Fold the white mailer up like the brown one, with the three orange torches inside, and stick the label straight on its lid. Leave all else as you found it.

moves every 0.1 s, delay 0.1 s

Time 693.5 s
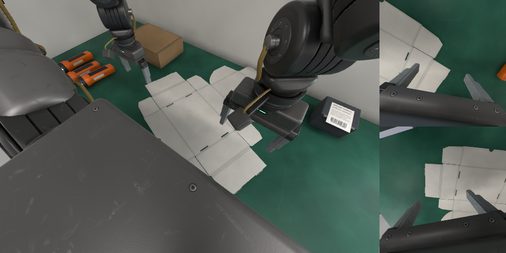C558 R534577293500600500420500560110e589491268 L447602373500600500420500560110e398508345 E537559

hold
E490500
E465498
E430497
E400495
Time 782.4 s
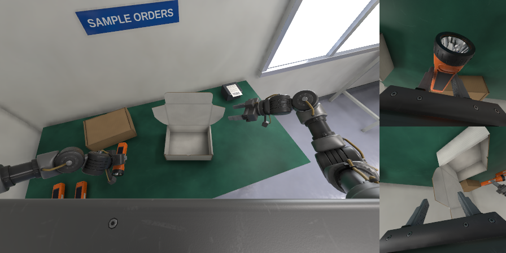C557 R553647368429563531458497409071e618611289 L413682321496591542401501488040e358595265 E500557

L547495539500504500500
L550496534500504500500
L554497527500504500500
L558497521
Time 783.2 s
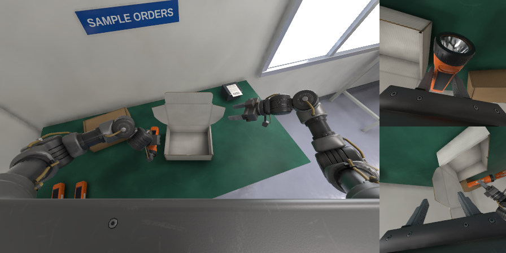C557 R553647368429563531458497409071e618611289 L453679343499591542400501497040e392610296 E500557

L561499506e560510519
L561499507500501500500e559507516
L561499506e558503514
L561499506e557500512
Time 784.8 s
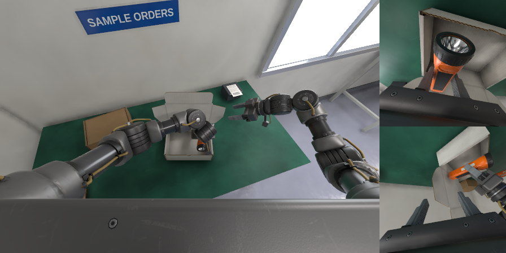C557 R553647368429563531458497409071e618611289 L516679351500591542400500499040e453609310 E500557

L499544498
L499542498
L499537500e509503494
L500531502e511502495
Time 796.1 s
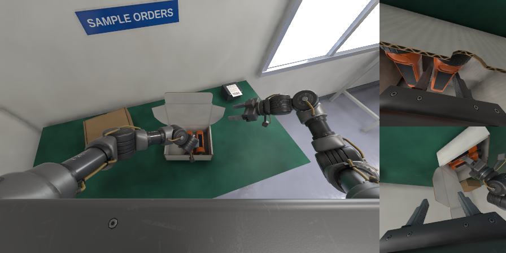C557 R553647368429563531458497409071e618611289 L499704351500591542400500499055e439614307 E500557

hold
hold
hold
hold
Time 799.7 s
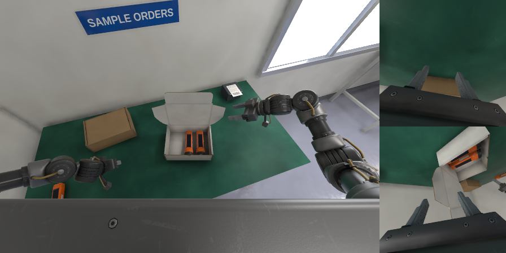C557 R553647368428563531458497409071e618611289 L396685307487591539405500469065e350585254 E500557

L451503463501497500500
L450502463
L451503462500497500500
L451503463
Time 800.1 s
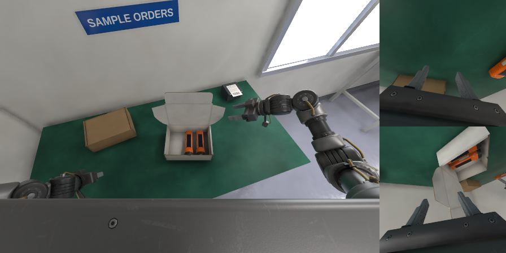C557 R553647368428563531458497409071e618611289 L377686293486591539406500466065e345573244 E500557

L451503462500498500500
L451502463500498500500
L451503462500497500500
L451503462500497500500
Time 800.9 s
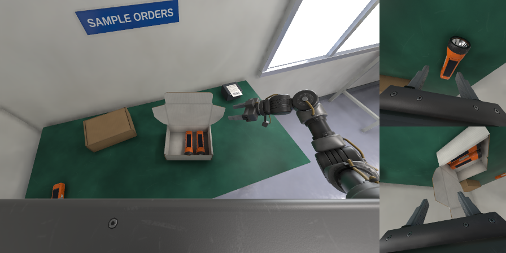C557 R553647368429563531458497409071e618611289 L342688265484591538408501461065e342562237 E500557

hold
L501500501500499501500
hold
hold
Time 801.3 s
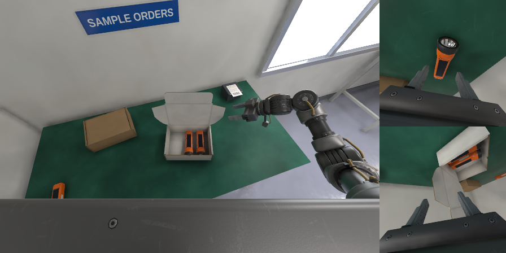C557 R553647368429563531458497409071e618611289 L338688262483591538408500460065e342562237 E500557

hold
L497514507
L495527514
L493534518501499500500
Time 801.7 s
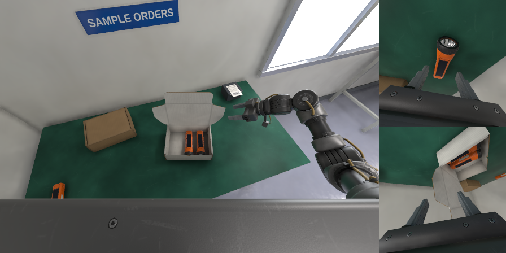C557 R553647368429563531458497409071e618611289 L338689263483591538408500460065e343564237 E500557

L493531516500499500493e507531507
L494527512500499500500e507527508
L496520510
L498511504
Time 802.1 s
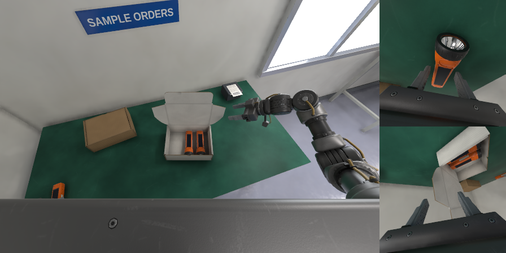C557 R553647368429563531458497409071e618611289 L336702269483591539409501459058e346575239 E500557

hold
hold
L500500500500500500472
hold
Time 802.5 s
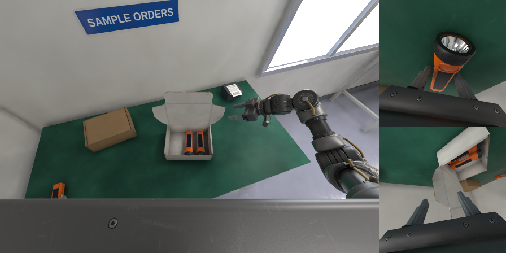C557 R553647368429563531458497409071e618611289 L335704270483591539409500459058e346578240 E500557

hold
hold
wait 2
L501497500
L503481500
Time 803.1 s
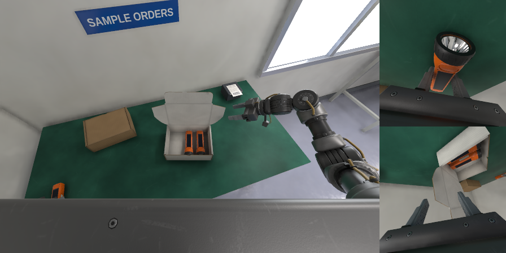C557 R553647368429563531458497409071e618611289 L335705271483591538409500459041e346578240 E500557

L506464501500501500500
L511453503500502500500
L519455508500503500500
L531466518500504500500
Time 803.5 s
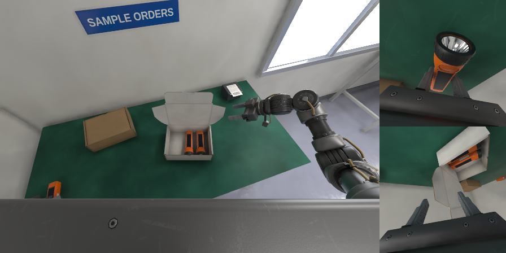C557 R553647368429563531458497409071e618611289 L337694271483591539408500460041e344568239 E500557

L541480528500505500500
L548491534500505500500
L548495535500505500500
L549497535500506499500
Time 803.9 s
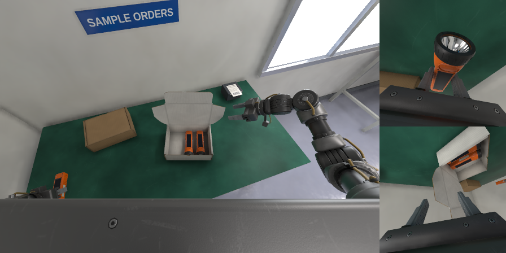C557 R553647368429563531458497409071e618611289 L353684282485591539406499466041e342562241 E500557

L549497535501506499500
L549496536501505500500
L550496536500505500500
L550496536500505500500
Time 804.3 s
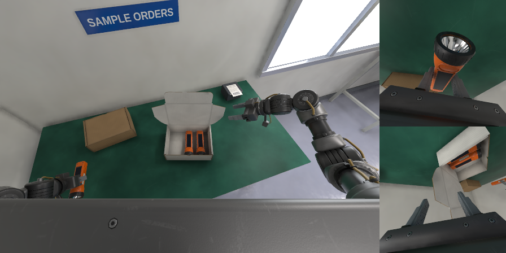C557 R553647368429563531458497409071e618611289 L370683294488590541404500472041e344568244 E500557

L550496536500506499500e511526525
L549496535500505500500
L549496535500505500500
L550497535500505500500
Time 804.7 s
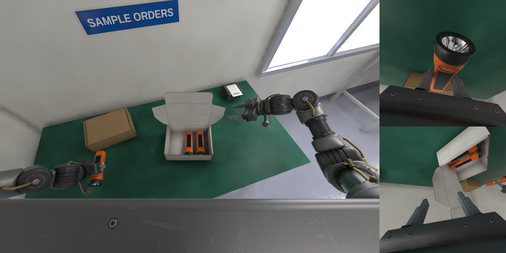C557 R553647368429563531458497409071e618611289 L389682308491591542402500479041e348579253 E500557

L549496535500505500500
L548496535500505500500
L549496535500505500500
L550496534500505500500
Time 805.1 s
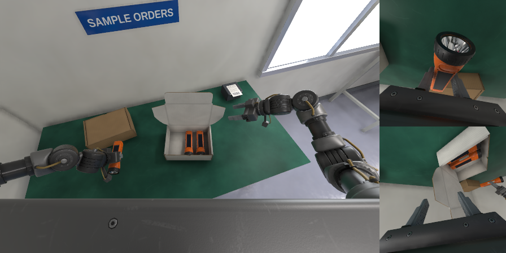C557 R553647368429563531458497409071e618611289 L408680322494590542401500486041e356590266 E500557

L550497532499505500500e537521545
L553497529499505500500e541519545
L554497526500504500500e544518542
L556498522500503500500
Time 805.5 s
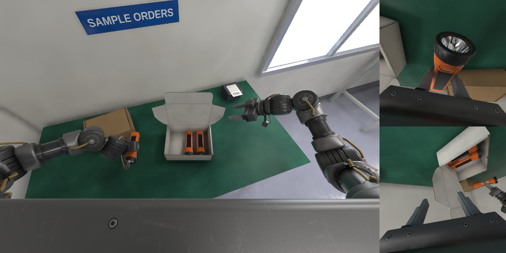C557 R553647368429563531458497409071e618611289 L427679335497591542400500493041e370599283 E500557

L557499519500502500500
L558499515500502500500
L559499513
L559499511500502500500e556511525
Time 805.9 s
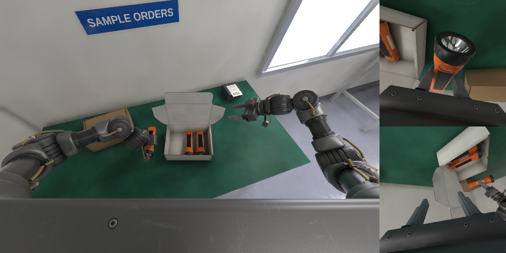C557 R553647368429563531458497409071e618611289 L449679343499591542400500496041e389607296 E500557

L559499511e557507524
L559499512500502500500e556504521
L556500510e553503516
L537499507
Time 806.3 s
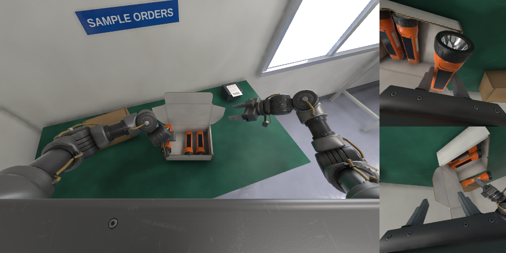C557 R553647368429563531458497409071e618611289 L475679348500591542400500499040e415611307 E500557

hold
hold
L498500499
L499500499
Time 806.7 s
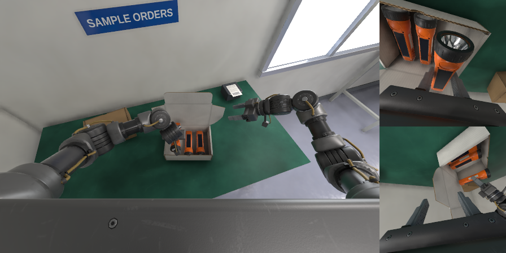C557 R553647368428563531458497409071e618611289 L481678350500591542400500499040e419611308 E500557

hold
L501502500
L501516500
L500532501
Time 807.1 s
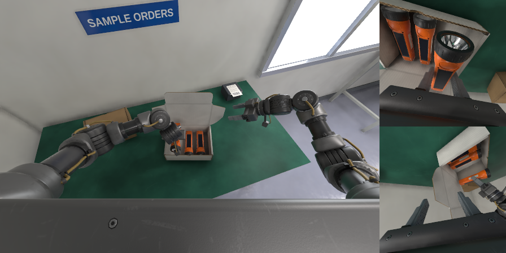C557 R553647368429563531458497409071e618611289 L481679350500591542400500499040e419611308 E500557

L499542501
L499542503e502503498
L500536503e505502500
L500530505
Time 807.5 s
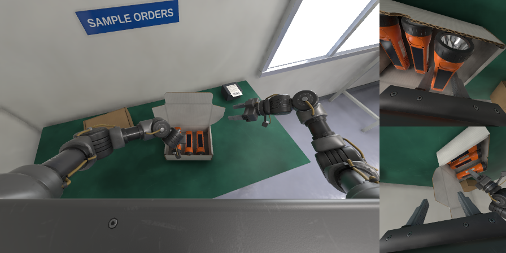C557 R553647368429563531458497409071e618611289 L482695351500591542400500499040e420613307 E500557

L500523504
L499517503500500500515
L499509501
hold
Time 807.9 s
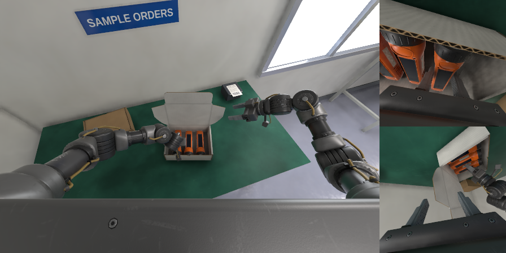C557 R553647368429563531458497409071e618611289 L481703352500591542400500499050e422614306 E500557

hold
hold
hold
L499478497
L497455495e483492503
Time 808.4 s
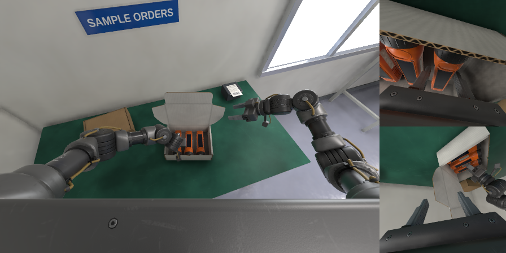C557 R553647368429563531458497409071e618611289 L481703352500591542400500499055e422614306 E500557

L493440494499501499500e479490504
L489443494496503497506e481489505
L480449494492507494500e471485505
L473454494487511491511e460472509
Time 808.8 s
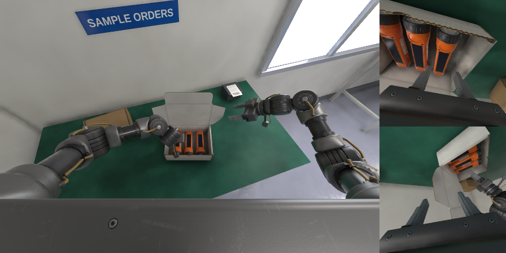C557 R553647368428563531458497409071e618611289 L479682350504592539400503501055e412609308 E500557

L465459493483514489500e448456512
L462459494482516487504e444446511
L460459498487520487500e442451500
L462461504495524486500
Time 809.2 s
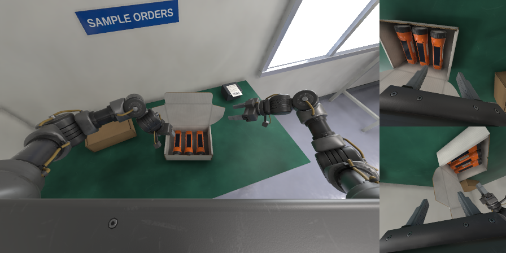C557 R553647368429563531458497409071e618611289 L466666347523596518404520518070e392592310 E500557

L466467512506526487500
L471474519515526487500
L478482523522525489500
L481485525525523489500
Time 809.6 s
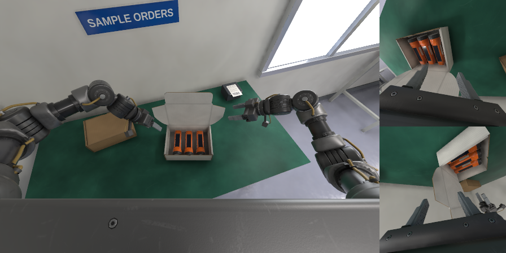C557 R553647368428563531458497409071e618611289 L455655351542590514417531547070e378586304 E500557

L484488525526522490500
L484488525527521490500
L485488524527521490500
L486488522525519490500
